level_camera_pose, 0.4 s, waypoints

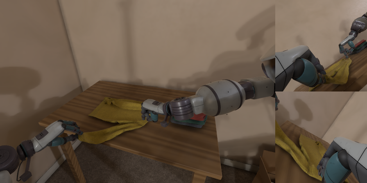R 13 504 624, -30 90 32, -62 -44 65, 0, tips 30 54 100, 26 60 154, 8 54 93. L -304 469 481, 46 67 58, -42 74 -53, 0, tips 22 -50 154, 30 -68 156, 6 -63 155. Base. Camera 551, -3 48 88, 100 5 0
R503626406470590532438456565000t500500500i500500500m500500500 L424617370546567558458574447000t500500500i500500500m500500500 B500500500

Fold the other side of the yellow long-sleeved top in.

R508627413462585536438447559000t501501500i500500501 Lt502482494i499513495m501507497
